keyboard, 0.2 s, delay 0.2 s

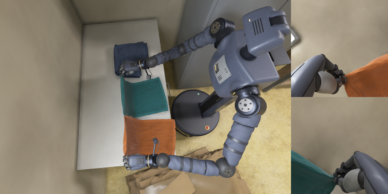R -179 998 514, -61 78 -10, -78 -62 -7, 0, tips 14 39 124, 22 50 126, 3 48 125, -13 47 122, -28 49 109. L -132 999 -21, -62 79 0, 78 62 7, 0, tips 23 -44 123, 23 -56 127, 6 -42 121, -12 -47 122, -28 -49 109. Base. Camera 2025, -2 94 33, 100 2 0

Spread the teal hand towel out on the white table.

R> d15 w1 L> d16 w1 B 15 0 -0.2
